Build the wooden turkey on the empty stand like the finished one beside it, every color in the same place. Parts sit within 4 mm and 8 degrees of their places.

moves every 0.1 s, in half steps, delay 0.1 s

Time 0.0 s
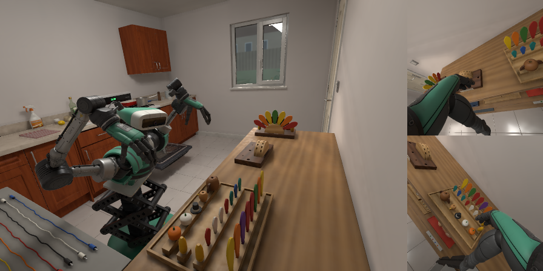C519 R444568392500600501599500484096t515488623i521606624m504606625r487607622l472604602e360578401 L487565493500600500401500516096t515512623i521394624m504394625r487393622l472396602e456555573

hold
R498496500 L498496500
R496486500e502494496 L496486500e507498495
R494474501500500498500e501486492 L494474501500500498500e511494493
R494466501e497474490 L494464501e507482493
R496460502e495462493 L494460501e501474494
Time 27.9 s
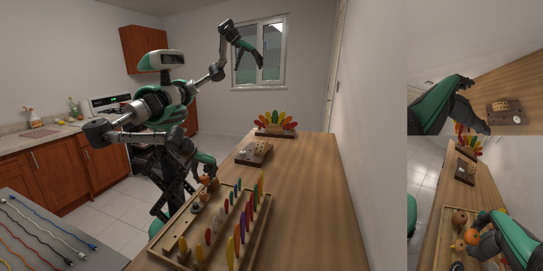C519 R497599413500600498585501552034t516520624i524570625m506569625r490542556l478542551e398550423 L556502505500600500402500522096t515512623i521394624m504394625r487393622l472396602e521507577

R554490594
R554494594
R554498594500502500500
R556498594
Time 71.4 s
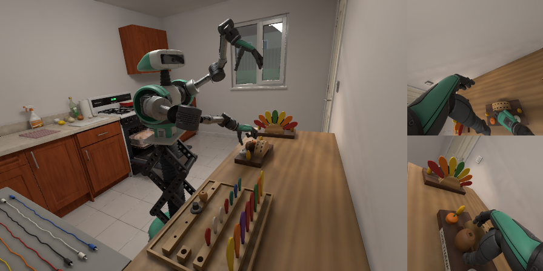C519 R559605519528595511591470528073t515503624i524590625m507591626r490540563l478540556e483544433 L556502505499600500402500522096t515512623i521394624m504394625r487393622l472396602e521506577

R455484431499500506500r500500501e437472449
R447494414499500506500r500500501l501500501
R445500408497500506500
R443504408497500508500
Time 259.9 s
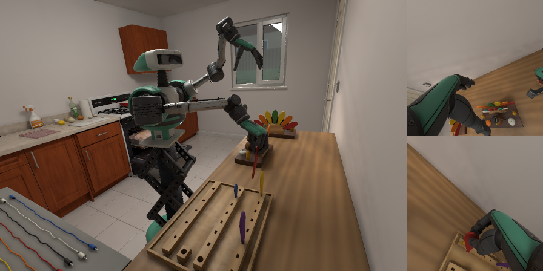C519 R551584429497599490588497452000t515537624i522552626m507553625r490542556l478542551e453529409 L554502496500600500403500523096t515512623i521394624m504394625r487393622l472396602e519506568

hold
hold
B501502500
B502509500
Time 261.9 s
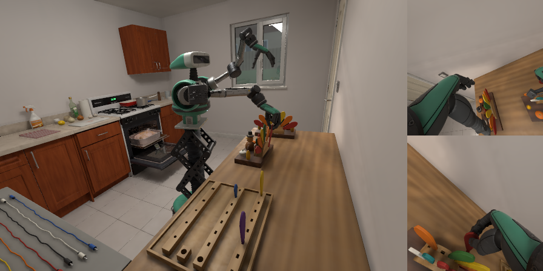C519 R592584507497599489587497452000t515537624i522552626m507553625r490542556l478542551e492529484 L595502574499600500403500523096t515512623i521394624m504394625r487393622l472396602e558506643

B507528500
B505519500
B502509500
hold
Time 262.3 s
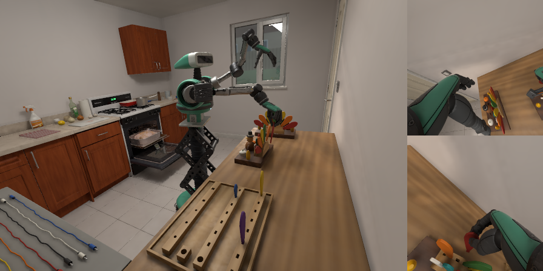C519 R597584517497599489588497452000t515537624i522552626m507553625r490542556l478542551e498529496 L600502584499600499403499523096t515512623i521394624m504394625r487393622l472396602e565506655

Rt502522491i498486494r500501499
hold
hold
R502498504i496489495
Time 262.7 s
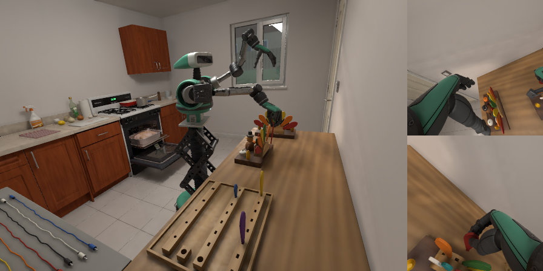C519 R596584516497599490587497452000t515537624i525551625m507553625r490543556l478542551e498529496 L599502582500600500403500523096t515512623i521394624m504394625r487393622l472396602e565506655

hold
hold
hold
R506500519494500503500
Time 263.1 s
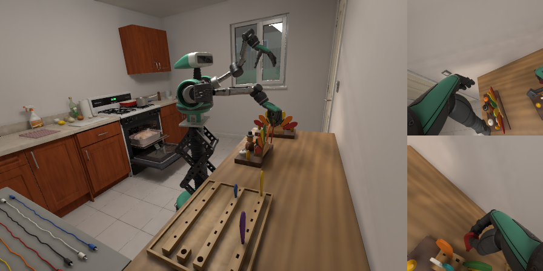C519 R597584516497599490588497452000t515537624i523552625m507553625r490543556l478542551e498529496 L600502583499600500403500523096t515512623i521394624m504394625r487393622l472396602e565506655

R516500546489500505500
R527498575481500508500
R533500593475502513500
R537502602473502513500e610474575
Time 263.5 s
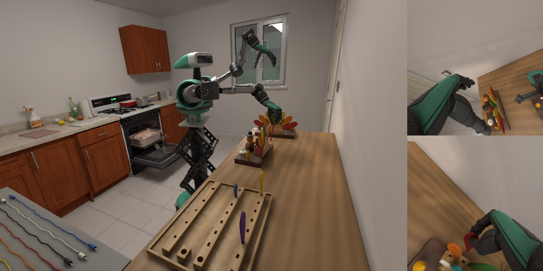C519 R600584527493598480588497452000t515537624i523552625m507553625r490543556l478542551e507527500 L599502583500600500403500523096t515512623i521394624m504394625r487393622l472396602e565506655

R537502604473502513500
R535500603471500514500
R533506603471500514500t504523490i498488494
R532510601471500514500e581504619
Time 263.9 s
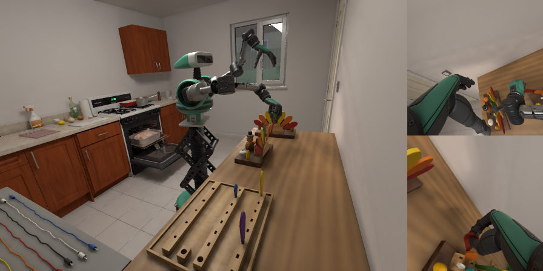C519 R608584548483590461587496452000t515537624i523552625m507553625r490543556l478542551e530523518 L600502583499600500403500523096t515512623i521394624m504394625r487393622l472396602e565506655

R525518588473502513500e562510611
R498534531481500508500i496489495m498488494e528514551
R470550467490500503500e494514481
R455554431
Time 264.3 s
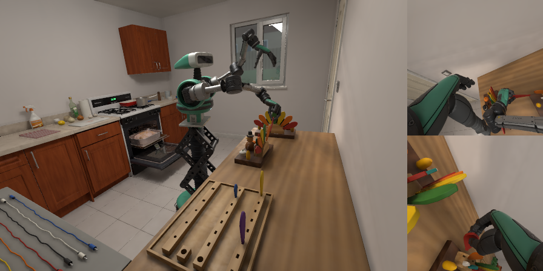C519 R610590559476581447587495452000t515537624i525551625m506553625r490543556l478542551e542525538 L600502584499600500403499523096t515512623i521394624m504394625r487393622l472396602e565506655

R457546431
R467536446m500490495
R480524466
R490512485
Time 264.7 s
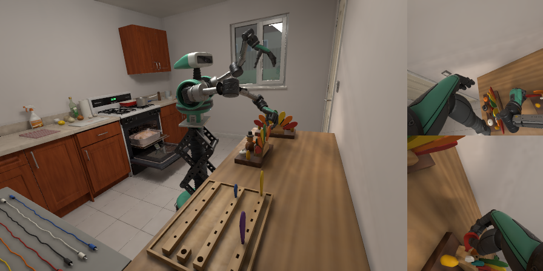C519 R602599546476581447587494452000t515537624i524552625m507553625r490543556l478542551e537528526 L599502582500600500403500523096t515512623i521394624m504394625r487393622l472396602e565506655

Rm498488494
hold
hold
hold
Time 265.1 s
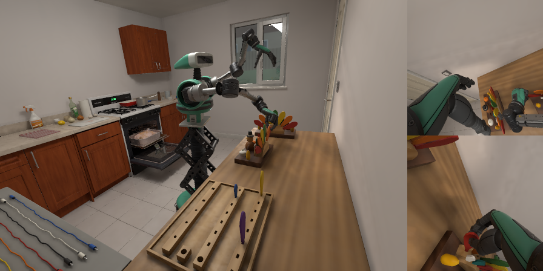C519 R601600545476581447587494452000t515537624i524552625m506553625r490543556l478542551e536529525 L600502583499600500403500523096t515512623i521394624m504394625r487393622l472396602e565506655

R502500498496504498500
R503500496494506497500
R505500493494508497500
R505500493494506497500
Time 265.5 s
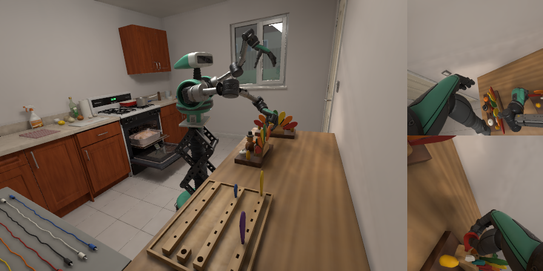C519 R602600544475580445586492449000t515537624i524552625m506553625r490543556l478542551e537529526 L600502583500600500403500523096t515512623i521394624m504394625r487393622l472396602e565506655

R501502492496504497500
R497504492
R495506493
R495504493
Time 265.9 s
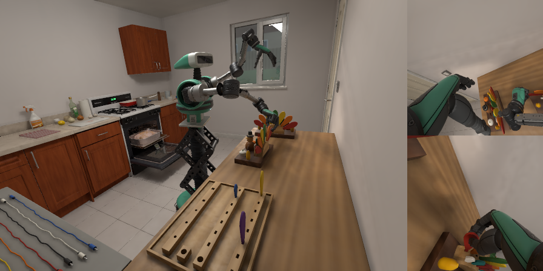C519 R602601543475579444584489447000t515537624i524552625m506553625r490543556l478542551e537530526 L600502583500600500403500523096t515512623i521394624m504394625r487393622l472396602e565506655

R493504491
R493506489
R500500500
hold
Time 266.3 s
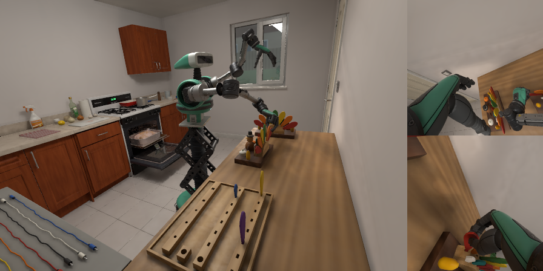C519 R602601543476579444585489448000t516537624i524552625m506553625r490543556l478542551e537530525 L600502584499600500403500523096t515512623i521394624m504394625r487393622l472396602e565506655

hold
hold
hold
hold
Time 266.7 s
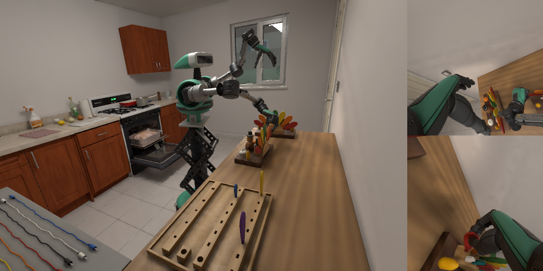C519 R602601543475579444584489448000t516537624i524552625m506553625r490543556l478542551e537530526 L600502583499600500403500523096t515512623i521394624m504394625r487393622l472396602e565506655

R500500498
R500498500
R500498502
R502498502502496500500
R502498502t502522491i496487495
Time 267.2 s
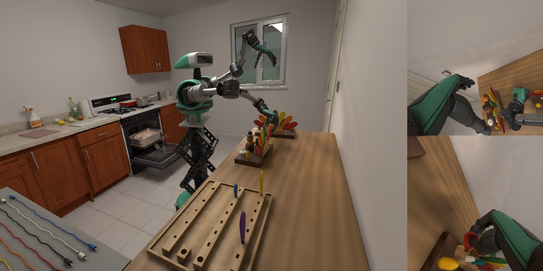C519 R602601543475579444584489447000t516537624i524552625m506553625r490543556l478542551e537530526 L600502583500600500403500523096t515512623i521394624m504394625r487393622l472396602e565506655

hold
R498500500
R496502497
R495504493
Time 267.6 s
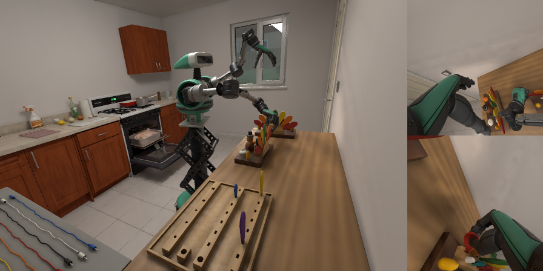C519 R602601543476580444585490449000t515537624i523552626m506553625r490543556l478542551e537530525 L600502583500600500403500523096t515512623i521394624m504394625r487393622l472396602e565506655

R493506491
R490508487
R500500500
hold
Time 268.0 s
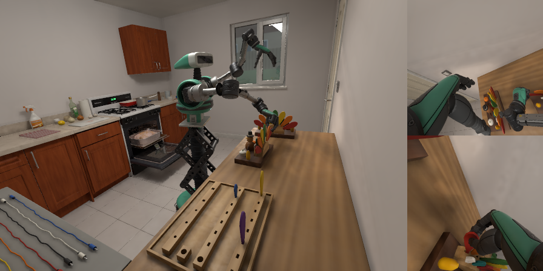C519 R602601543477580444585489449000t516537624i523552626m506552625r490543556l478542551e536530524 L600502584499600500403500523096t515512623i521394624m504394625r487393622l472396602e565506655

hold
hold
Ri497486493m499490494
hold
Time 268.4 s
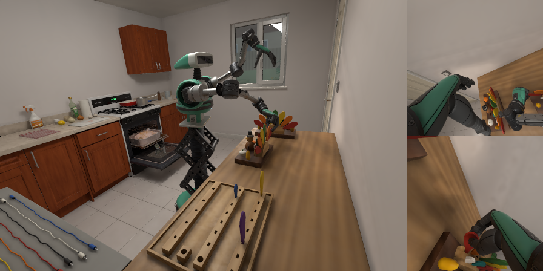C519 R602601543476580444585490449000t516537624i523552626m506552625r490543556l478542551e537530525 L600502583499600500403500523096t515512623i521394624m504394625r487393622l472396602e565506655

R500498502
R503496506
R505494507502496502500
R503496506506492501500
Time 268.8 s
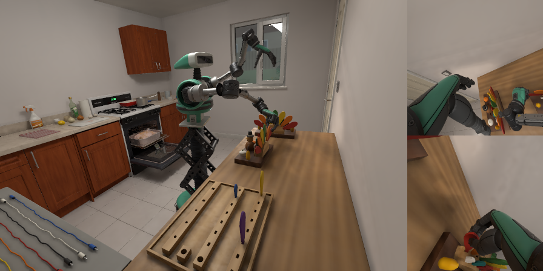C519 R602600543476580444585490449000t515537624i524551625m505553625r490543556l478542551e537530525 L600502583500600500403500523096t515512623i521394624m504394625r487393622l472396602e565506655

R498498502506492501500
R496500498504494502500
R497502494502496500500
hold
